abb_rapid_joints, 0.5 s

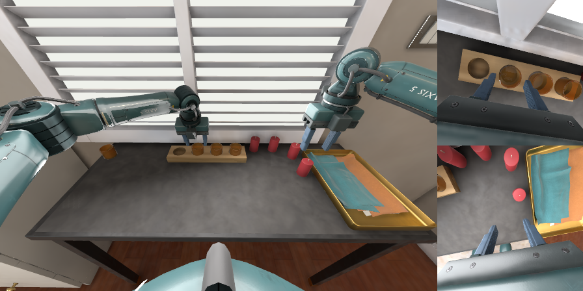R joints 101 57 -84 101 -81 103 -133, 450 -283 173, 1 0 -100, -1 -100 0, 55. L joints 95 22 -96 79 -98 77 -123, 587 89 82, 28 -1 -96, -1 -100 1, 60. Torso joints 255. Base. Head 0 38. Camera 115 0 436, 79 0 -62, 0 -100 0
T_ROB_R: MoveAbsJ [100.9,56.8,-84.0,101.4,-81.3,103.4,-133.3], vmax, fine, tool0;
T_ROB_R: g_MoveTo 54.5;
T_ROB_L: MoveAbsJ [95.2,22.4,-95.8,78.6,-97.9,77.5,-122.7], vmax, fine, tool0;
T_ROB_L: g_MoveTo 59.7;
Set_torso [255.3];
Set_base [0.0,0.0,0.0];
Set_head [0.0,38.0];

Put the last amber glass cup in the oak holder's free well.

T_ROB_L: MoveAbsJ [96.2,22.5,-95.2,78.6,-97.1,78.6,-123.0], vmax, fine, tool0;
Set_base [0.0,-0.2,0.0];
Set_head [-0.2,38.1];
